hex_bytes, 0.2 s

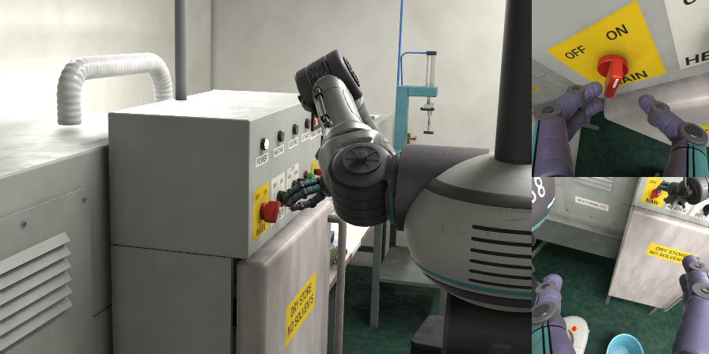R 447 238 1089, -92 34 20, 11 -28 95, 83, tips 0 -50 96, 8 49 97, -8 49 97. L 53 307 1311, -88 47 0, 29 55 79, 26, tips 0 19 96, 8 -18 97, -8 -18 97. Camera 1512, 0 19 98, 100 -2 0

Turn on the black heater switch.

8008008008008008000008008008008008008008008008008218497A472884B672AEB800800800800800800800800800
